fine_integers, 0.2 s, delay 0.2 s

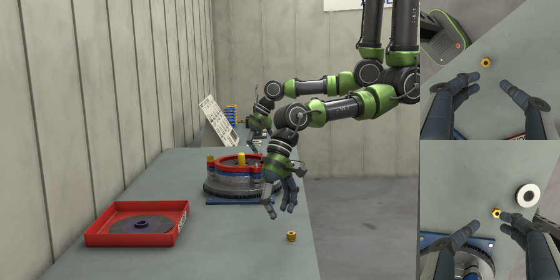R 483 -241 83, -7 -3 -100, -95 -29 8, 34, tips 0 -26 146, 12 25 146, -12 25 146. L 420 419 82, -4 -5 -100, 64 77 -7, 34, tips 0 26 146, 12 -26 146, -12 -25 146. Base. Camera 408 1609 519, 15 -97 -20, -99 -14 -6
48336,-24140,8278,24728,-18261,-673,3371,0,-2619,14558,1152,2460,14629,-1151,2464,14618,42003,41868,8220,-10628,-29318,991,3420,0,2601,14576,1151,-2552,14644,-1151,-2505,14635,0,0,0

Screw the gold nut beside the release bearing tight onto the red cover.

48540,-24086,8198,24719,-18251,-683,3365,0,-2587,14505,1151,2421,14633,-1152,2440,14622,42246,41931,8143,-10632,-29315,1000,3404,0,2551,14546,1152,-2565,14670,-1152,-2573,14633,-3369,16,-19
